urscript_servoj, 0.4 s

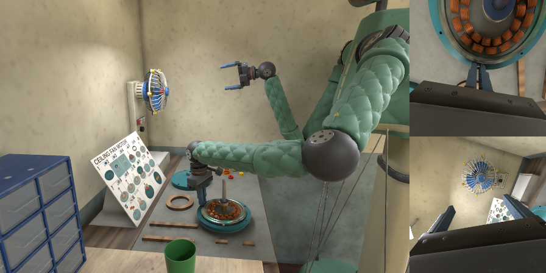R joints 19 -6 -27 134 -21 -76 78, 701 1 1346, 98 11 -17, -10 -42 -90, 110. L joints 39 57 -61 98 65 -83 19, 685 425 880, -10 1 -100, 29 96 -2, 6. Torso joints 901. Base. Camera 401 1270 1403, 30 -92 -27, -95 -31 0
servoj([0.3257, -0.1093, -0.4736, 2.3452, -0.3640, -1.3189, 1.3660]) # right
rq_move(0) # right
servoj([0.6837, 0.9969, -1.0637, 1.7018, 1.1332, -1.4475, 0.3302]) # left
rq_move(241) # left
set_torso([0.901])
set_base([0.000, 0.000, 0.0000])

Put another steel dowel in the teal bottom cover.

servoj([0.3251, -0.1092, -0.4739, 2.3445, -0.3643, -1.3178, 1.3664]) # right
servoj([0.6837, 0.9978, -1.0633, 1.7036, 1.1353, -1.4485, 0.3306]) # left
rq_move(217) # left
